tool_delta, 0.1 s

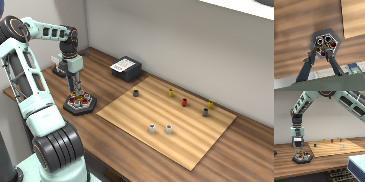R -279 826 1105, 0 100 0, 77 0 -63, 33. Base. Camera 907, 1 60 80, 100 -1 0

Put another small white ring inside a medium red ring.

R506536491500500500500 B500500500
